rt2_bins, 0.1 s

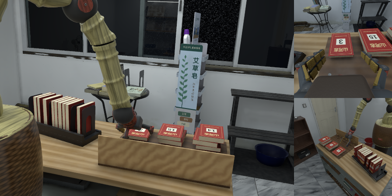R 586 -373 85, 82 -4 -57, -5 -100 0, 124. Base. Camera -595 -602 588, 95 15 -27, 17 -98 5

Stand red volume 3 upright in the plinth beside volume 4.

0 129 130 122 128 128 128 7 128 128 128
